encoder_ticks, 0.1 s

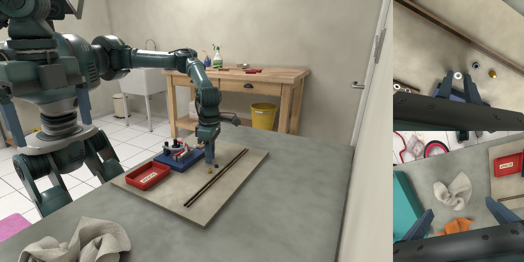R joints 116 48 -101 93 -73 97 -135, 477 -250 266, 0 0 -100, 0 100 0, 110. L joints 87 29 -105 74 -88 74 60, 549 172 29, 0 1 -100, 25 -97 -1, 24. Torso joints 384. Base. Camera 922 -444 413, -53 77 -37, 83 56 -3
3364,2593,896,3110,1222,3152,510,110,3043,2374,852,2887,1049,2890,2726,24,384,0,0,2048

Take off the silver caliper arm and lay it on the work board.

3364,2594,896,3110,1222,3152,510,110,3084,2389,870,2931,1073,2934,2781,19,384,0,0,2048
